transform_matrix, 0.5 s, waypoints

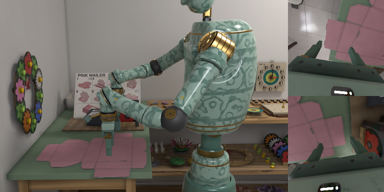R 456 -220 109, -1 4 -100, 2 -100 -4, 86. L 453 215 107, -2 -3 -100, 1 -100 3, 86. Base. Camera 315 1429 600, 0 -97 -22, -100 0 -1
right matrix: 1.000 0.015 -0.009 0.456 0.015 -0.999 0.037 -0.220 -0.009 -0.037 -0.999 0.109; gripper: 0.086
left matrix: 1.000 0.011 -0.016 0.453 0.010 -0.999 -0.030 0.215 -0.016 0.030 -0.999 0.107; gripper: 0.086
base: 0.000 0.000 0.000

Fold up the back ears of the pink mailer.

right matrix: 1.000 0.016 -0.010 0.455 0.016 -0.999 0.036 -0.220 -0.009 -0.036 -0.999 0.063
left matrix: 1.000 0.010 -0.016 0.453 0.010 -0.999 -0.031 0.215 -0.016 0.031 -0.999 0.062
